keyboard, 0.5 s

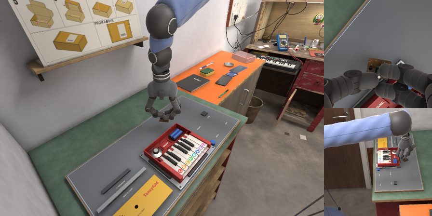R -11 441 520, 1 100 1, 100 -1 -6, 0, tips 0 -10 159, 15 10 161, -15 7 159. Camera 524, -3 60 80, 100 4 0

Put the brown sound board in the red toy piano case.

> d9 r2 s78 i1 q46
